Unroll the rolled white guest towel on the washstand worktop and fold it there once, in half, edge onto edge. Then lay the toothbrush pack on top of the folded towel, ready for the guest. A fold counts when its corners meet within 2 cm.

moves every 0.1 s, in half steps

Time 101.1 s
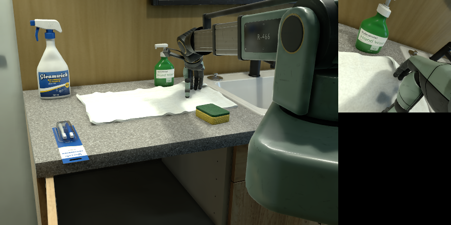C519 R523602589499600505525495597080t515497624i521591626m504591625r488592622e528548535

R500502508t500494500i500505500m500505500r500506499
R500502506t500497500i500502500m500503500r500503499
R502502507t500494499i500505500m500506500r500505500
R502502507500500500500t501492498i500505500m500507500r500507500
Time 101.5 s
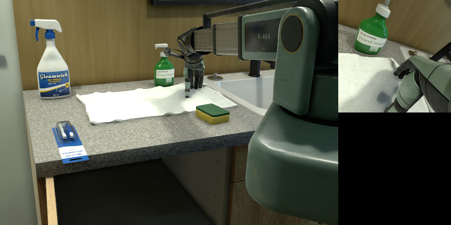C519 R524602590499600505525495597091t515491624i521598626m504598626r488598621e528548537

Rt501491497i500507499m500509500r500509500
Ri500505499
Ri500503499
Rt500499499
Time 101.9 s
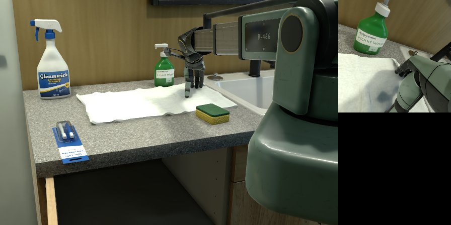C519 R524602591499600505525495597096t516483621i521604625m504606626r488607621e528548537

Rt499501500
Rt501502501
Rt499509504i500499501m500499500r500499500
R498492499501488498500t499514504i500496501m500496500r500495500
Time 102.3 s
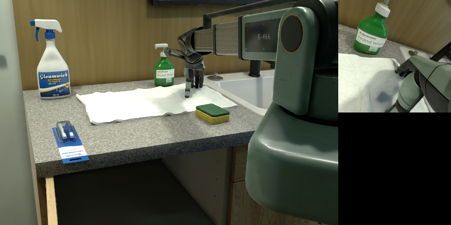C519 R524602591499600505525495597096t516485622i521605625m504606626r488607621e528548537

R498484499501472498500t499516503i500492501m500492500r500492500
R501478498501458498500t500516501i500491500m500490499r500490500
R502474499502452499500t500511500i500490500m500489500r500490500
R503472497502450499500t500509500i500490500m500489500r500489500
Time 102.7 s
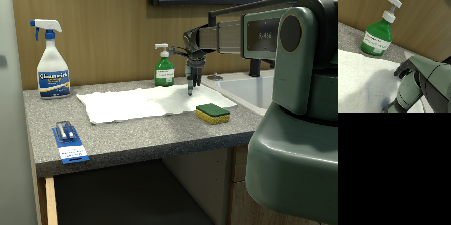C519 R524600591499600505507495600075t515504625i521593625m504595625r488595622e533546537

R503472497502448499500t500509500i500490500m500489500r500489500
R505476497500448500500t500511500i500489500m500489500r500489500
R507480496500448500500t500510500i500489500m500489500r500490500
R511484497500450500500t500509500i500489500m500489500r500489500
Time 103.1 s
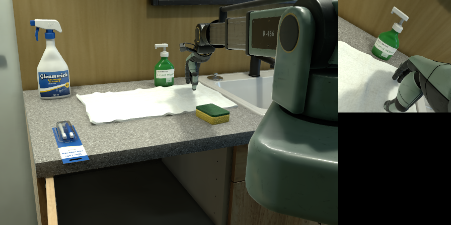C519 R525596590498600505479494598050t515515625i521580625m504581625r488582622e540543537

R514486496502450499500t500503500i500495500m500493500r500494500
R518488497502450499500t500502500i500495500m500495500r500495500
R520490498502448499500t500503500m500497500r500496500
R523494499501448498500t501510498i500493499m500497499
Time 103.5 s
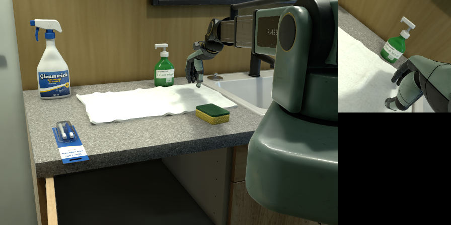C519 R528594590497600506453494588038t515520625i521572626m504573625r488574622e549542540

R524496497500448500500t500501500i500499500m500499500r500499500
R526498497500450500500t500499500r500499500
R526498495500450500500
R526498497501450498500
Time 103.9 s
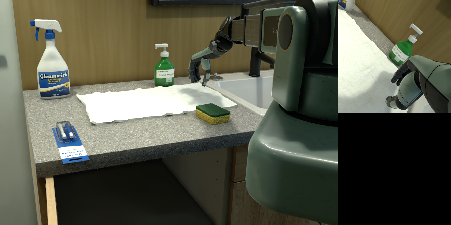C519 R532593589496600505430494571034t515522624i521571625m504572625r488572622e558541545

R526500495501448498500
R526500497501448498500
R526500497501448498500
R526498497501450498500
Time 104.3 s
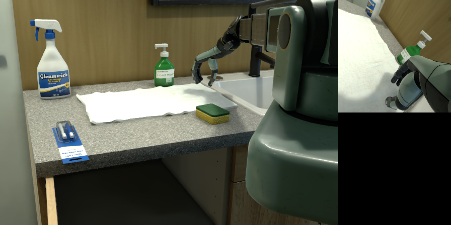C519 R536594589496600505412494548035t515522624i521571625m504572625r488571622e565541552

R526498495500450500500
R526498495500450500500
R526498497500450500500
R526498497501450498500
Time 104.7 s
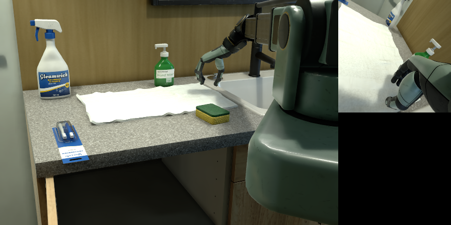C519 R541593588495600504403494522035t515522624i521571625m504572625r488571622e570541559

R526498497501450498500
R526498497501450498500
R526498497501450498500
R520498498501462498500
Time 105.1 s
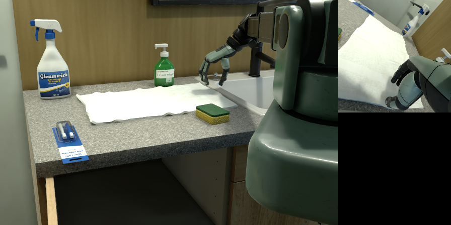C519 R544593588495600503400495497035t515522624i521571625m504572625r488571622e574541567

hold
hold
hold
hold
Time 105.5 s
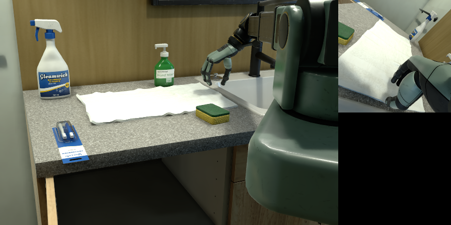C519 R546593588495600503401495484035t515522624i521571625m504572625r488571622e575541569

R498514501502498488500
R497532503504496474500
R497546503507496464500
R497548503507496464500
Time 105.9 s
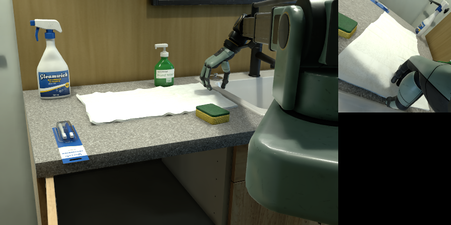C519 R547597588505600504402506482035t515522624i521571625m504572625r488571622e570542570

R492536500503496484500
R489524497498498508500
R491514495494498527500
R495510496493498536500
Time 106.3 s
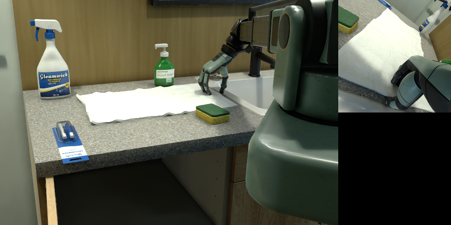C519 R546602588505600504402505481032t515522624i521568625m504570625r488571622e568546570

R499508498496498528500i500504501
hold
R498504499i500505501
Rt500502500i501500500m500499500r500498500
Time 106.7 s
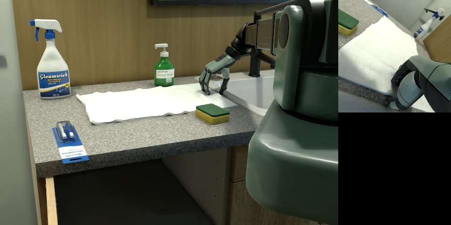C519 R545602588495600503402496480034t515521624i521571625m504571625r488571622e573549571

Rt500505500i500495500m500496500r500495500
Ri500495500
Rt500506500i500495500m500496500r500496500
Rt500506500m500496500
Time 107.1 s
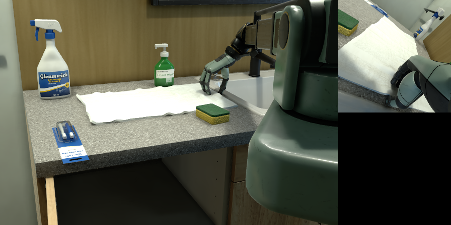C519 R545602588495600503402496480028t515524625i521567626m504567625r488566622e573549571

Rt500507499i500496499m500499500r500496500
Rt502519495i500489497m500495499r500494500
Rt503527490i499484495m500493497
Rt502523491i499486496m500492498
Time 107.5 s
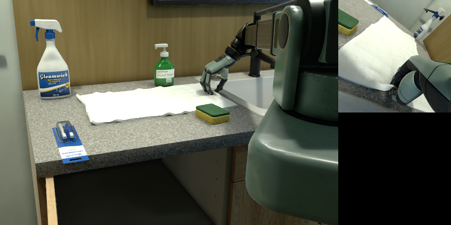C519 R545603588495600503402496480003t516541621i521558623m504560623r488560622e573549571

Rt502520491i499486495m500493498r500497500
R498498499t503520490i500485494
R490486497t503522490i500483494m501494498r500497500
R483470493t503522489m501494498r500497500
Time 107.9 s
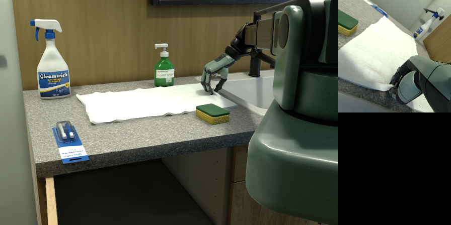C519 R545602588495600503402496480000t517542621i522558624m504557623r488558622e573549571

R476456491i498482493r500497500
R474452490t502524488i497481492m500493498r500497500
R481464492r500497500
R489480495i498481492
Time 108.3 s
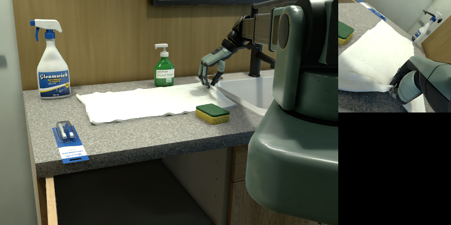C519 R541595586495600503402496480000t516543621i521557625m504555623r488553622e570543569

Rt503525487i499480491m500493497r500498500
hold
Rt503525487i496481492
hold
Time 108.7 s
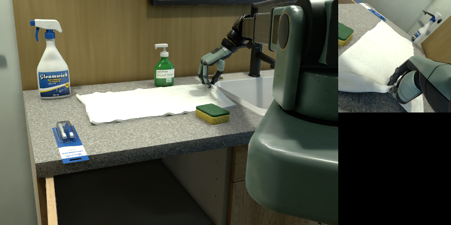C519 R541595586495600503402496480000t516543621i527553624m504555623r488552622e570542569

Rt503525487m500492497r500499500
R492494498i492485493
R474482490t504526487r500498500
R449470481t504526487m501492497
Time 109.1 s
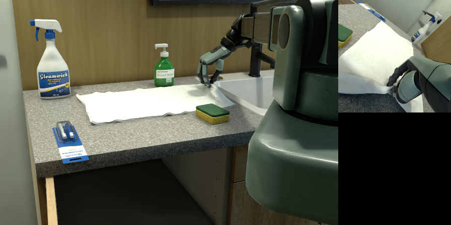C519 R539594585495600503402496480000t515544621i527553624m503555624r488551622e569542569

R429460472502500501500i493484493m501491497
R414458466
R400462459504500501500t504526486i492483492r500499500
R391470454t504527486m501490496
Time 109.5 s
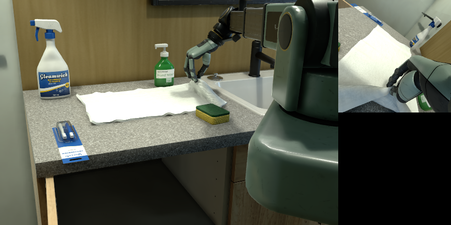C519 R526588580495600504402496480000t514544622i525552625m503555624r488550622e558536563

R382480449504500499500
R377488450i495481491
R376494448504500499500t506527486r500499500
R375498450504500501500
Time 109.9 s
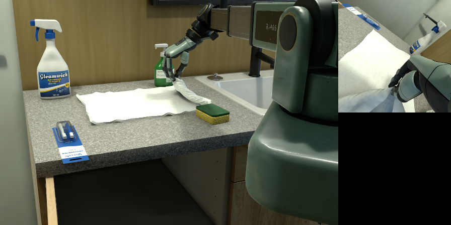C519 R506586572496600506402497480000t512545622i522553625m502555625r488549622e542534555

R378498448504500501500i497480490
R378500448504500501500t507527485m502489495
R378498448504500501500
R375500450504500501500
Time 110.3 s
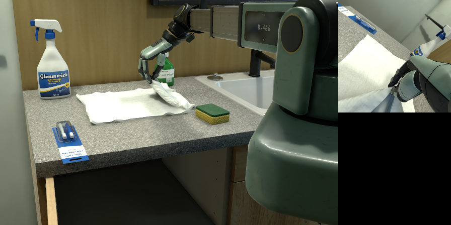C519 R489586565495600508402497480000t513545622i523553625m503555625r488548622e525534546

R375502450504500501500
R378506448504500501500
R380514449504500501500
R383520450504500501500
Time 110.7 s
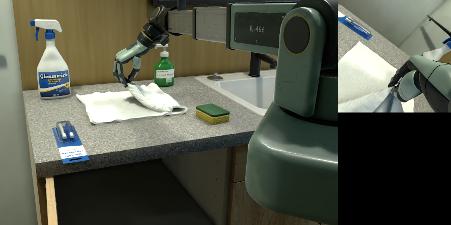C519 R467587556495599510402497480000t513545622i523553625m503555625r488548622e508535538

R387528453504500501500
R394534455504500501500
R407536461504500501500
R424532469
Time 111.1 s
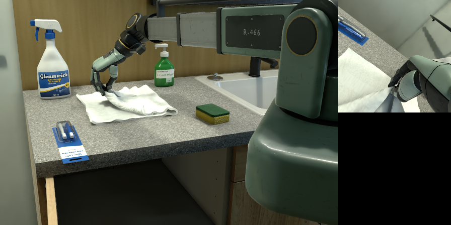C519 R450593549495599512402498480000t513545622i523553625m503555625r488548622e493539531

R452520479
hold
R493502496
hold
hold
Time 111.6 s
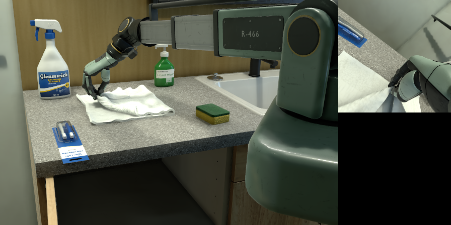C519 R446594547495599513402497480000t513545622i523553625m503555625r488548622e488541529

R487506496501500498500
R472512489502502494500
R458520485502502492500
R455524482502502492500
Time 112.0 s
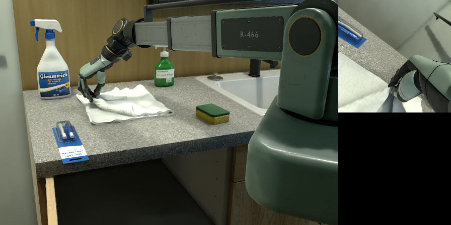C519 R442597545498599513402500481000t513545622i523553625m503555625r488548622e484542527

R457528483502500492500
R464526487500500492500i496480491
R476520491t505517491i497488494m502494497r499504500
R487510496t503498499i498502498m501504499r499511501
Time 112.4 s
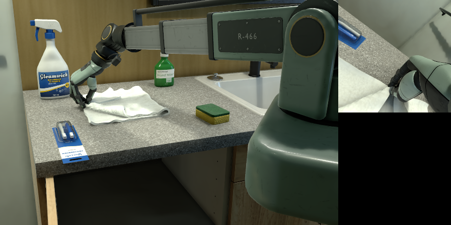C519 R437601543502599514402504481000t512544622i522553625m503556625r487550622e477545525

Rt502485502i498513500m501510500r500515501
Rt503482503i499513500m501510500r501510499
Rt503482503i499511501r500508499
Rt501493501i500504500r500505499
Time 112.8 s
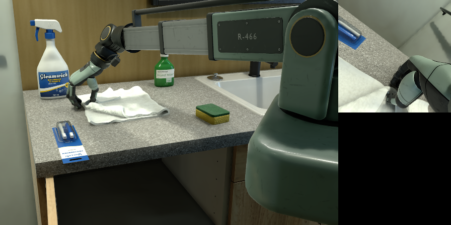C519 R436601543502599514402504481023t515528624i521567625m504566625r488563621e477545525

Ri500500501m500500501
Rt500501500i500498500
Ri500499500
Rt500501500
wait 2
R498476499499508504500
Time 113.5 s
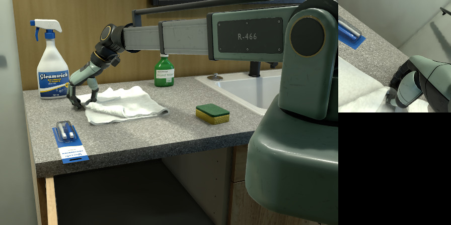C519 R436601543502599514402504481025t515527625i521566626m504566626r488567621e477545525

R501452502498516506500t500502500i500498500m500497500r500499500
R519434512495528511500t500505500i500495500m500495500r500496500
R542436525493534515500t500509498i500495499m500497499r500493500
R575456543492540519500t500501500i500498500m500498500r500500501
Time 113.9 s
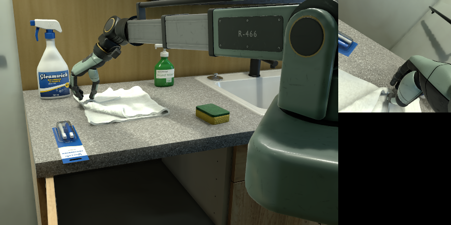C519 R439593544499599512400499493016t515532624i521562625m504562626r488563621e481539524

R598476557492540519500t500501500i500499500m500499500r500499500
R612494563490540518500t500508498i500494499m500496499r500497500
R614500566491538516500t499500500i500499500m500499500r500499500
R602502558493534515500
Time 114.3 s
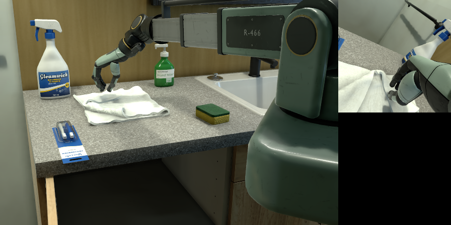C519 R455590554490599508402489515007t515537623i521558625m504560625r488561622e499540528

R582502548495528511500t500496501r500501500
R552502528
R525502514499510504500
R507500504
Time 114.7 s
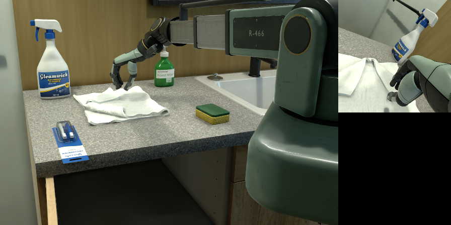C519 R465590560486599507405485528013t515533624i521561625m504561626r488562622e510541530

hold
hold
R500512500501502498500
R501528502499506498500
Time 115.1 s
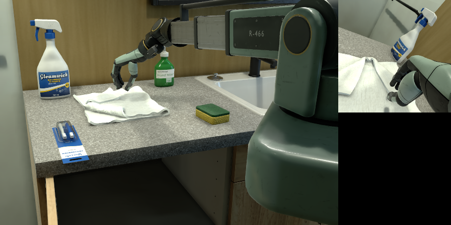C519 R466591560486599507405485529013t515533624i521561625m504561626r488562622e510541530

R503542503499508498500
R505546506500510500500
R505546504500510500500
R505544504500510500500t500498500i500502500m500502500r500502500
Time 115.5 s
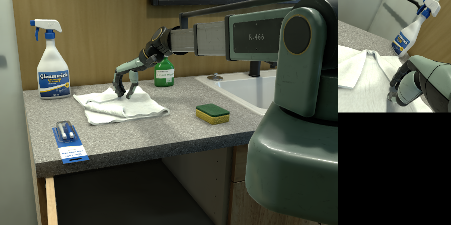C519 R466599561487599507407485534013t515533624i521561625m504561626r488562622e510547529

R499530504499508498500t500497500i500503500m500503500r500503500
R494516505497504495500t500498500i500501500m500502500r500501500
R491504503498502493500t500495501i500504500m500504500r500504500
R491504503t500496501i500502500m500503500r500502500
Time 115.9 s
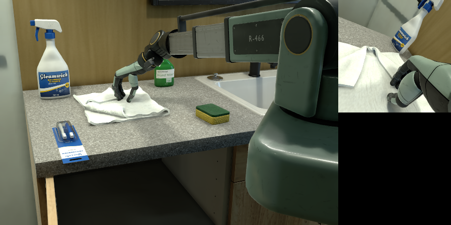C519 R466601561489599507408488537020t515530624i521564625m504564625r488565622e509550529

R491504503499500496500t500493501i500505500m500506500r500505500
R491504503499500496500t500496500i500501500m500502500r500501500
R490504505497500495500t500493500i500504500m500504500r500503500
R490504505t500495500i500501500m500501500r500501500
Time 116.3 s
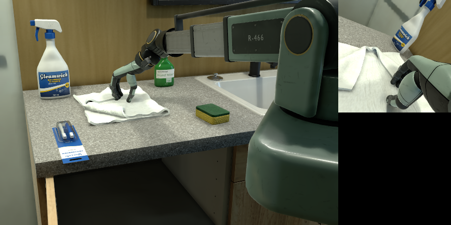C519 R465601562492600506408490537028t515525624i521567625m504568625r488569622e507549530

R490504505t500492500i500505500m500505500r500504500
R491502503499500498500t500494500i500503500m500503500r500502500
R491502503t500491500i500506500m499507500r500505500
R491502503t500493500i500503500r500503500
